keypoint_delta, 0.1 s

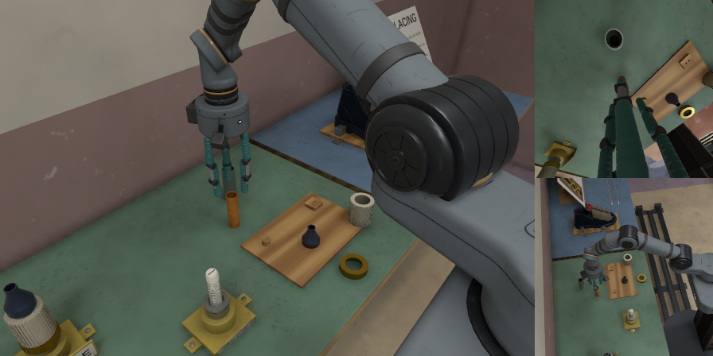R -93 502 680, 0 100 0, 74 0 67, 51. Camera 620, -1 58 81, 100 2 0

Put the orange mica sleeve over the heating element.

R500506500500500500500500500
